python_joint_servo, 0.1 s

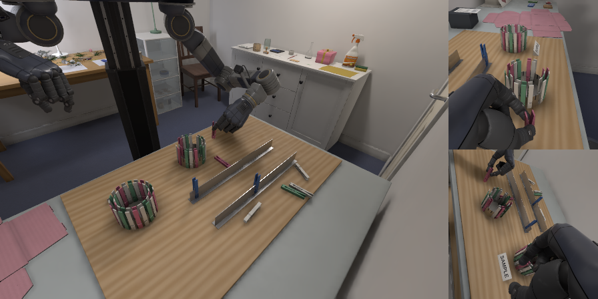R joints 68 93 -72 109 115 -71 -26, 404 -168 250, 0 0 -100, 36 93 0, 14, tips 15 26 124, 15 68 125, 7 44 74, -10 41 66, -21 39 59. L joints 82 43 -70 90 96 -97 -28, 369 241 86, -40 -48 -78, -71 70 -6, 0, tips 16 -37 124, 16 -59 125, 6 -44 68, -10 -42 60, -22 -41 55. Torso joints 600. Base. Camera 942 -14 473, -70 36 -61, 42 90 4
right.servo_j([1.179, 1.629, -1.265, 1.907, 2.006, -1.247, -0.447])
right.gripper.move(0.014)
right.move_thumb(0.015, 0.026, 0.124)
right.move_index(0.015, 0.068, 0.125)
right.move_middle(0.007, 0.044, 0.074)
right.move_ring(-0.010, 0.041, 0.066)
right.move_little(-0.021, 0.039, 0.059)
left.servo_j([1.424, 0.755, -1.229, 1.577, 1.684, -1.685, -0.484])
left.gripper.move(0.000)
left.move_thumb(0.016, -0.037, 0.124)
left.move_index(0.016, -0.059, 0.125)
left.move_middle(0.006, -0.044, 0.068)
left.move_ring(-0.010, -0.042, 0.060)
left.move_little(-0.022, -0.041, 0.055)
torso.move(0.600)
base.move(0.000, 0.000, 0.000)

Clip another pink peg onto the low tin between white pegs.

right.gripper.move(0.015)
right.move_thumb(0.015, 0.027, 0.124)
right.move_index(0.014, 0.068, 0.125)
right.move_middle(0.006, 0.044, 0.074)
right.move_ring(-0.010, 0.041, 0.065)
left.servo_j([1.435, 0.736, -1.242, 1.576, 1.657, -1.675, -0.503])
left.move_thumb(0.017, -0.040, 0.123)
left.move_index(0.016, -0.057, 0.125)
left.move_little(-0.021, -0.041, 0.054)
